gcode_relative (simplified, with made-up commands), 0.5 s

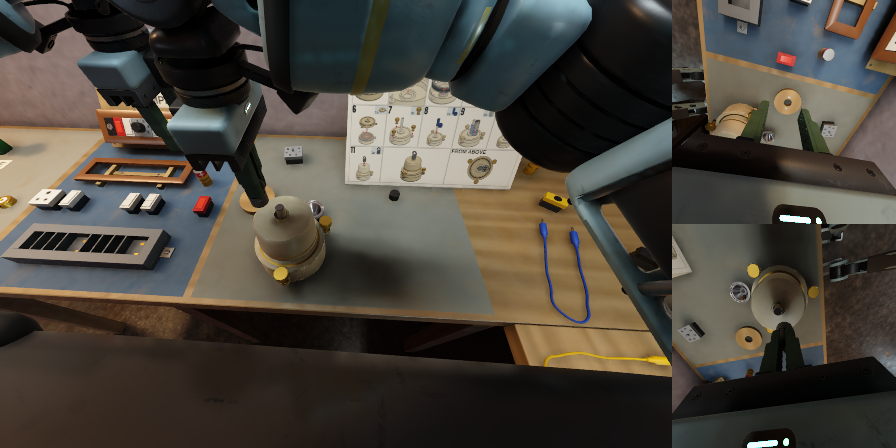R 413 130 1023, 0 0 -100, -100 -2 0, 7. L 519 283 1025, 0 1 -100, 100 2 0, 42. Base. Camera 203 5 1245, 57 4 -82, 6 -100 0

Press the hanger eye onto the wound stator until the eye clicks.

T1 G91 G1 X3.9 Y-20.0 Z-18.7 A0.0 B-0.1 C-0.4 S0.0
